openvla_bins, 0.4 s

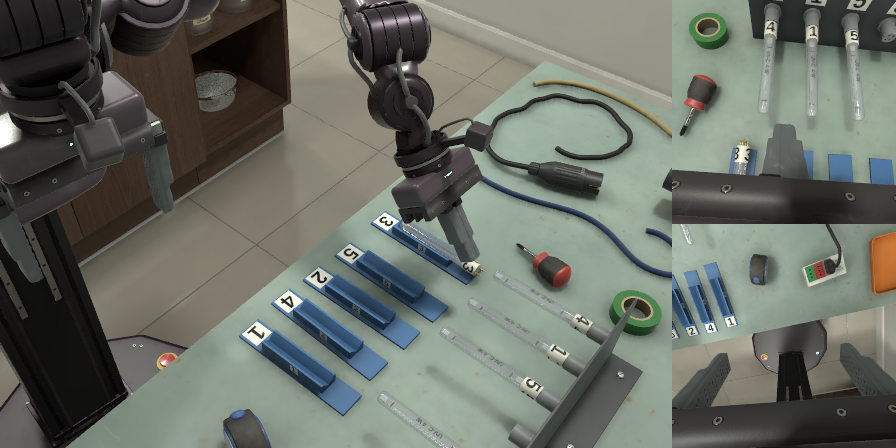R -197 4 577, -1 71 71, -75 46 -47, 110. L 167 34 883, 43 86 26, -67 50 -55, 0. Camera 748, 0 -71 -71

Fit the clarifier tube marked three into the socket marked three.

128 128 128 128 128 128 255 133 117 162 89 105 153 65
